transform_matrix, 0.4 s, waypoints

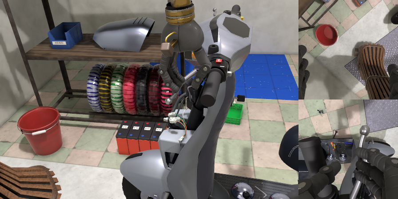R 520 -724 1035, 5 -5 -100, -59 80 -7, 23, tips 0 -21 145, 23 20 147, 0 20 147, -23 18 147. L 435 372 1162, 0 0 -100, 0 -100 0, 126, tips 0 76 145, 23 -74 147, 0 -74 147, -23 -74 147. Camera 155 -1190 1363, 41 74 -53, 84 -53 -8
right matrix: -0.805 -0.591 0.048 0.520 -0.593 0.804 -0.051 -0.724 -0.008 -0.069 -0.998 1.035; gripper: 0.023; thumb: 0.000 -0.021 0.145; index: 0.023 0.020 0.147; middle: 0.000 0.020 0.147; ring: -0.023 0.018 0.147
left matrix: 1.000 0.002 -0.001 0.435 0.002 -1.000 -0.003 0.372 -0.001 0.003 -1.000 1.162; gripper: 0.126; thumb: 0.000 0.076 0.145; index: 0.023 -0.074 0.147; middle: 0.000 -0.074 0.147; ring: -0.023 -0.074 0.147

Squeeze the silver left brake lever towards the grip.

right matrix: -0.805 -0.592 0.045 0.519 -0.593 0.803 -0.052 -0.724 -0.006 -0.068 -0.998 1.040; gripper: 0.077; thumb: 0.000 -0.051 0.145; index: 0.023 0.049 0.147; middle: 0.000 0.051 0.146; ring: -0.023 0.062 0.144
left matrix: 1.000 0.001 0.000 0.436 0.001 -1.000 -0.002 0.372 0.000 0.002 -1.000 1.162
